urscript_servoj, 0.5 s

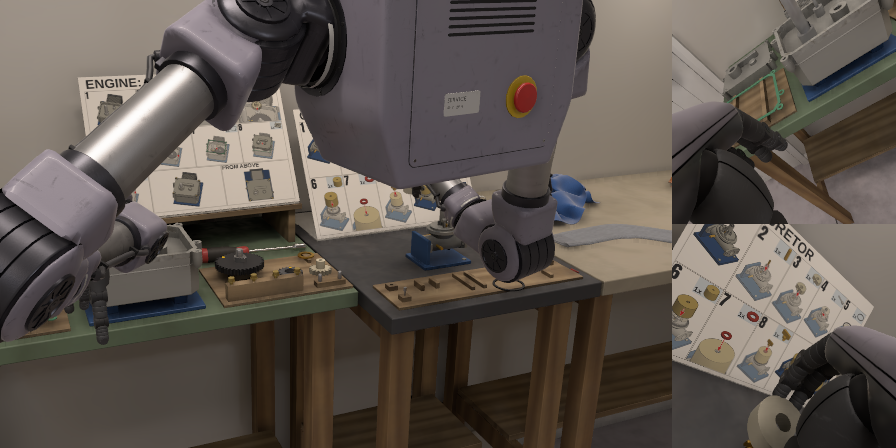R joints 4 7 116 -22 -79 29, 487 -380 157, 15 -17 -97, 83 -51 22, 42, tips 15 17 124, 23 74 125, 5 74 125, -12 43 56, -28 40 51. L joints -49 55 142 4 -55 53, 292 342 118, 0 0 -100, -100 0 0, 96, tips 15 12 123, 26 -105 124, 5 -106 125, -16 -106 122, -40 -102 103. Torso joints 713. Base. Camera -708 611 597, 79 -53 -32, -55 -83 2
servoj([0.0634, 0.1182, 2.0313, -0.3788, -1.3768, 0.5066]) # right
rq_move(144) # right
set_thumb([0.015, 0.017, 0.124]) # right
set_index([0.023, 0.074, 0.125]) # right
set_middle([0.005, 0.074, 0.125]) # right
set_ring([-0.012, 0.043, 0.056]) # right
set_little([-0.028, 0.040, 0.051]) # right
servoj([-0.8627, 0.9685, 2.4870, 0.0621, -0.9527, 0.9310]) # left
rq_move(0) # left
set_thumb([0.015, 0.012, 0.123]) # left
set_index([0.026, -0.105, 0.124]) # left
set_middle([0.005, -0.106, 0.125]) # left
set_ring([-0.016, -0.106, 0.122]) # left
set_little([-0.040, -0.102, 0.103]) # left
set_torso([0.713])
set_base([0.000, 0.000, 0.0000])

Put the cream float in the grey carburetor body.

servoj([0.1259, 0.0676, 1.9409, -0.6175, -1.5418, 0.8214]) # right
rq_move(183) # right
set_thumb([0.016, 0.026, 0.123]) # right
set_index([0.023, 0.070, 0.124]) # right
set_middle([0.005, 0.070, 0.124]) # right
set_little([-0.027, 0.040, 0.051]) # right
servoj([-0.8614, 0.9672, 2.4871, 0.0642, -0.9532, 0.9289]) # left
set_base([0.000, 0.000, -0.0002])
